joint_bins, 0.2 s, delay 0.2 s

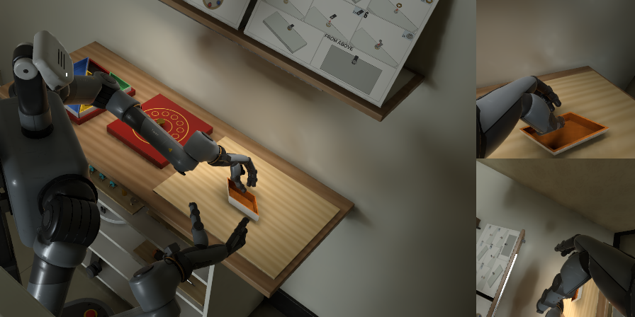R joints -30 18 54 140 -77 62 -113, 354 -317 406, 53 84 13, 82 -48 -31, 96, tips 17 -13 122, 29 106 123, 6 107 125, -18 107 121. L joints 46 41 -70 97 12 -55 120, 641 15 64, 21 -51 -84, -91 -41 2, 20, tips 17 -28 123, 25 -65 125, 6 -65 124, -13 -40 66. Torso joints 660. Base. Camera -78 -1035 1399, 39 61 -69, 89 -44 12

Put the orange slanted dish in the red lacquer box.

128 128 128 128 128 128 128 255 128 128 128 128 128 128 128 128 128 128 128 128 126 124 127 122 124 132 129 55 128 128 128 128 128 128 128 128 128 128 128 128 128 128 128 128
